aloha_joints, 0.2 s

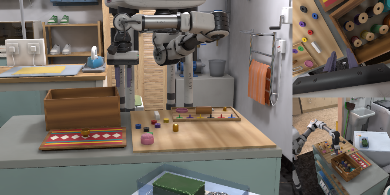R joints -22 111 78 117 66 90 -73, 548 -272 136, 1 -1 -100, -41 -91 1, 30. Torso joints 560. Base. Camera 1835 -527 390, -94 25 -23, 26 97 -2
[-0.377, 1.934, 1.360, 2.040, 1.160, 1.575, -1.283, 0.27, 0.560, 0.000, 0.000, 0.000]

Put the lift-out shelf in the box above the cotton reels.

[-0.454, 1.893, 1.327, 2.076, 1.175, 1.618, -1.425, 0.27, 0.560, 0.000, 0.000, 0.000]
